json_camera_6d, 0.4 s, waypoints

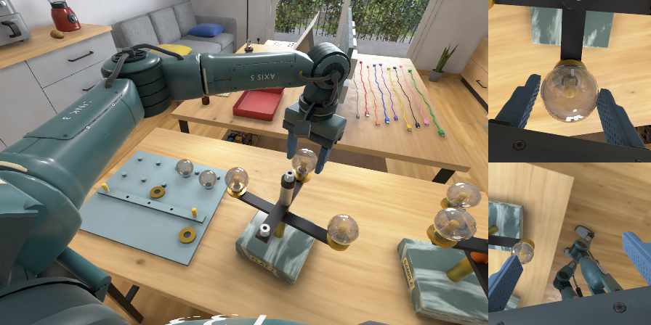R 530 173 124, 0 75 66, 18 65 -74, 110. L 137 -5 535, 0 74 67, -74 -45 50, 62. Base. Head 28 42. Camera 583, 0 -74 -67
{"right": {"position": [0.530, 0.173, 0.124], "rotation": [0.984, -0.120, 0.136, 0.181, 0.649, -0.739], "gripper": 0.110}, "left": {"position": [0.137, -0.005, 0.535], "rotation": [-0.671, 0.498, -0.549, -0.742, -0.448, 0.499], "gripper": 0.062}, "base": [0.000, 0.000, 0.000], "head": [0.487, 0.735]}

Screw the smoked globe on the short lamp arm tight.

{"right": {"position": [0.530, 0.174, 0.124], "rotation": [0.983, -0.123, 0.135, 0.183, 0.647, -0.740], "gripper": 0.110}, "left": {"position": [0.135, -0.004, 0.536], "rotation": [-0.068, 0.670, -0.739, -0.998, -0.044, 0.052], "gripper": 0.072}, "base": [0.000, 0.000, 0.000], "head": [0.487, 0.734]}
